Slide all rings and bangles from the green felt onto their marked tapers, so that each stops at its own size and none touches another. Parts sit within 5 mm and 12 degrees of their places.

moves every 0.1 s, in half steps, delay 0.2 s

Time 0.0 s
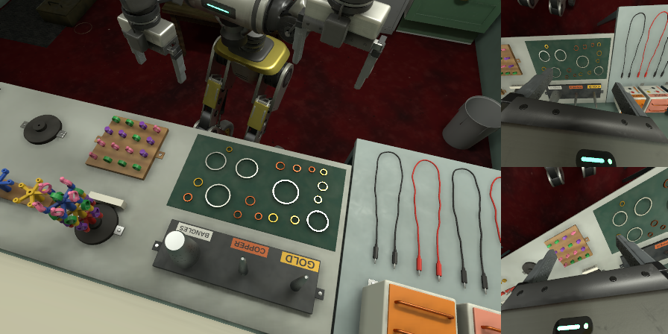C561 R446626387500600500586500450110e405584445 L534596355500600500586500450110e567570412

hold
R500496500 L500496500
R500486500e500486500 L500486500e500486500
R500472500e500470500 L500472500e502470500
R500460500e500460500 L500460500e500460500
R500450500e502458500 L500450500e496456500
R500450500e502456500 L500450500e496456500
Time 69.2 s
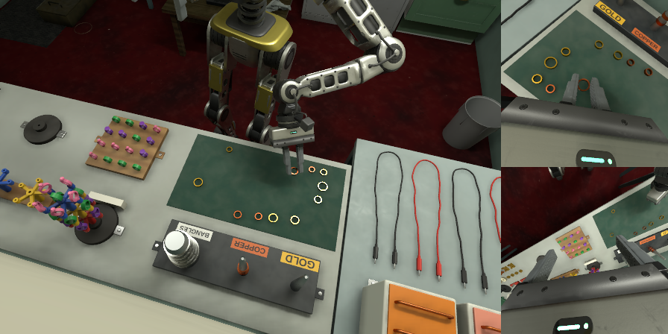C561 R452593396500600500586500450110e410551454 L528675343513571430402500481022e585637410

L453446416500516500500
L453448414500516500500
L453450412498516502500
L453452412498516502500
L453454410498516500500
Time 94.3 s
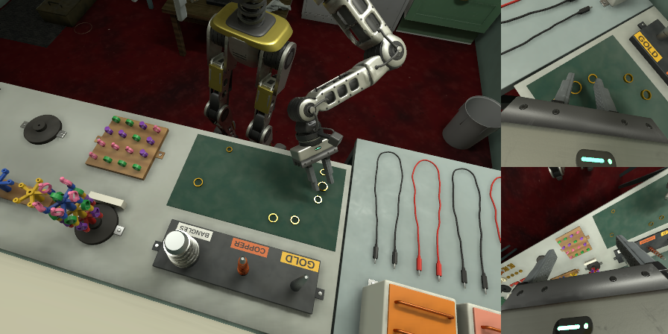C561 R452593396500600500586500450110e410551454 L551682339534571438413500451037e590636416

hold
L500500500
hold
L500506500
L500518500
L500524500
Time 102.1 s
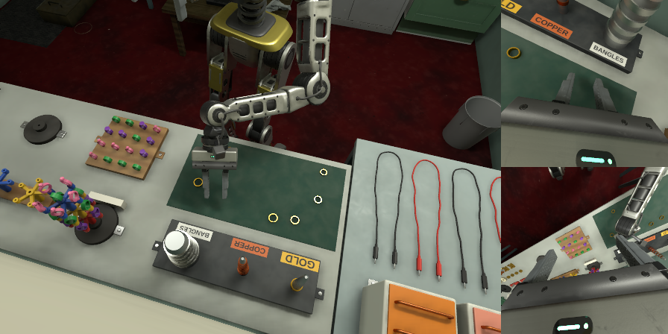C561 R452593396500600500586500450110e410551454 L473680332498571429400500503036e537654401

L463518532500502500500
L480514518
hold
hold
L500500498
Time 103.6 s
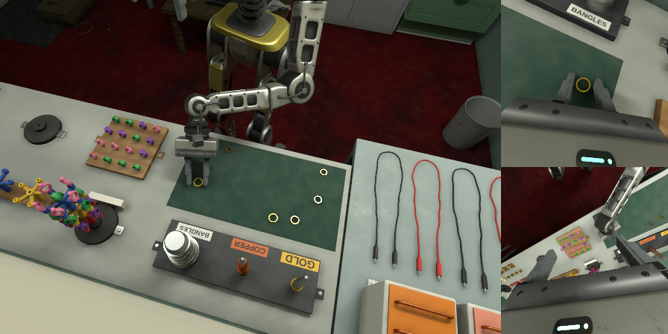C561 R452593396500600500586500450110e410551454 L462689342496571429400500505036e532656405

hold
hold
hold
L506490495
L513470487
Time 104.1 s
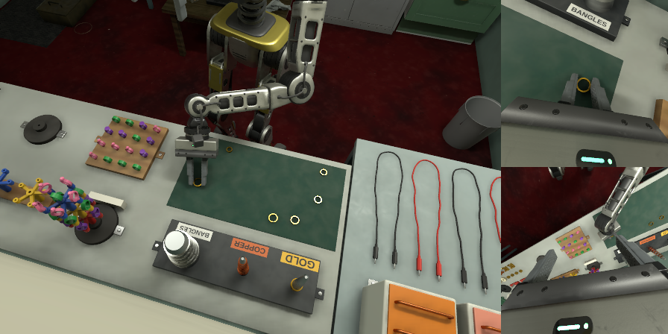C561 R452593396500600500586500450110e410551454 L462689342496571429400500505025e532656405

L527452469500498500500
L545442451500496500500
L558440438500496500500
L564444433500496500500
L565446431500494500500
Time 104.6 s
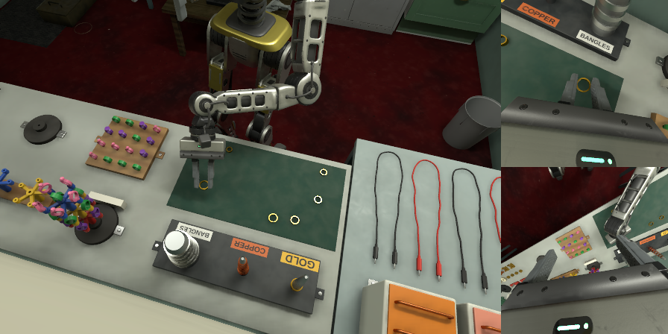C561 R452593396500600500586500450110e410551454 L472676332498571429400500503025e538652399

L567450429500494500500
L569452427500494500500
L569454427e524472479
L569456429500496500500
L569458427498494500500
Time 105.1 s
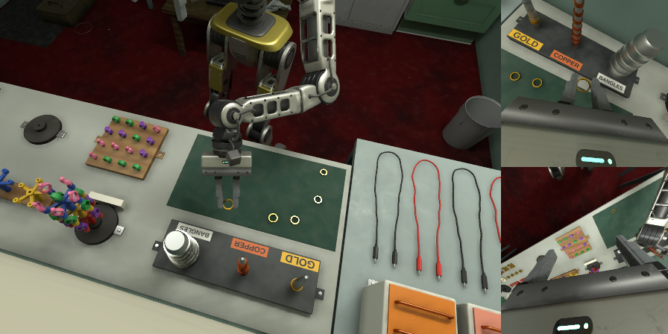C561 R452593396500600500586500450110e410551454 L490662312501571430400500498025e546643392

L569458427498494500500
L571462426500494500500
L573464424500494500500
L571468424500494500500
L569472427
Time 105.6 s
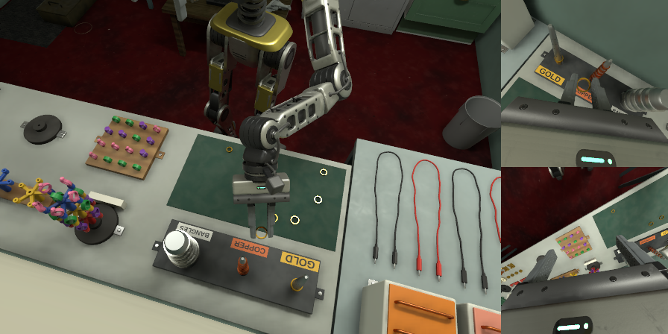C561 R452593396500600500586500450110e410551454 L510652292505571430400500493025e549633385

L567480431498496500500
L556490440
L540500456
L523504474
hold
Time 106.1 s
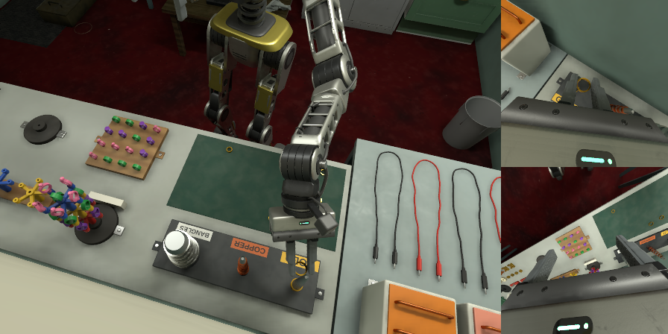C561 R452593396500600500586500450110e410551454 L526647274507571430401499490025e547622380

hold
hold
hold
L500506500
L500514500
L500528500
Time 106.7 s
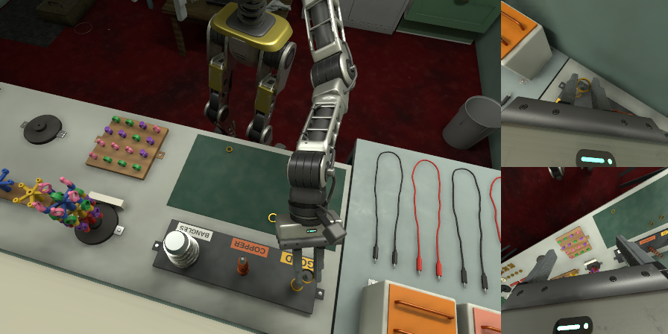C561 R452593396500600500586500450110e410551454 L527648273507570429401500490025e546622379

L500542500
L502560500
L502572500
L500572500
L498566500
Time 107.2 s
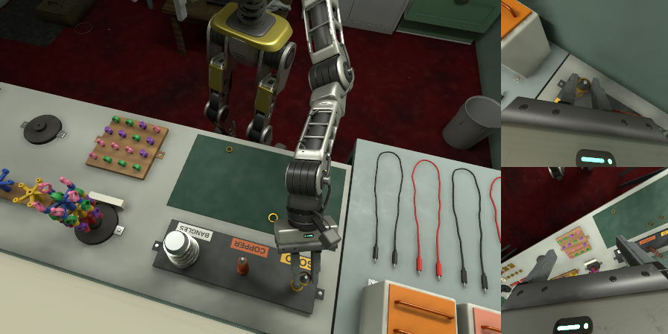C561 R452593396500600500586500450110e410551454 L528659273507571429401500490025e545626381

L500556500
L500544500
L500530500
L498518500
L500508500
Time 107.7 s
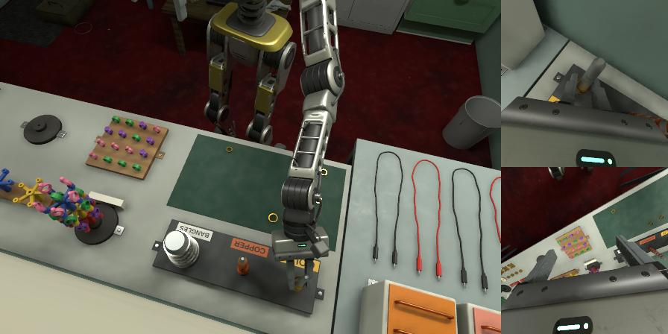C561 R452593396500600500586500450110e410551454 L528675273507570429400500490025e541628381

hold
hold
L500500500502500500510
L500500500502500500509
hold
